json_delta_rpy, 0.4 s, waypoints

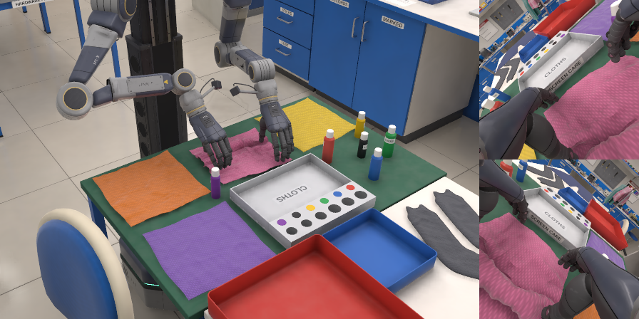R 369 -74 47, 1 5 -100, 100 10 2, 82, tips 15 -2 124, 21 95 125, 4 95 125, -13 96 122, -28 97 106. L 405 98 26, 1 -5 -100, -98 18 -2, 96, tips 15 10 123, 21 -105 124, 4 -110 125, -13 -107 122, -28 -104 102. Base. Camera 1476 -794 958, -66 48 -57, 58 81 0

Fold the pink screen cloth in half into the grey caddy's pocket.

{"right": {"position": {"x": -0.3, "y": -0.1, "z": 0.0}, "thumb": {"thumb_x": 0.1, "thumb_y": 0.4, "thumb_z": -0.3}, "index": {"index_x": -0.1, "index_y": 0.0, "index_z": -0.4}, "middle": {"middle_x": 0.1, "middle_y": 0.1, "middle_z": -0.1}, "ring": {"ring_x": 0.0, "ring_y": 0.2, "ring_z": 0.0}, "little": {"little_x": 0.0, "little_y": 0.0, "little_z": 0.1}}, "left": {"position": {"x": -0.4, "y": -0.4, "z": 20.3}, "rotation": {"roll": 0.0, "pitch": 0.0, "yaw": -0.1}, "thumb": {"thumb_x": -0.1, "thumb_y": 1.6, "thumb_z": -0.1}, "index": {"index_x": 0.0, "index_y": -0.4, "index_z": -0.2}, "middle": {"middle_x": 0.0, "middle_y": 2.6, "middle_z": 0.8}, "ring": {"ring_x": 0.1, "ring_y": 0.3, "ring_z": -0.1}, "little": {"little_x": 0.3, "little_y": 0.2, "little_z": -0.2}}, "base": {"forward": -0.2, "left": 0.0, "turn_left": 0.0}}
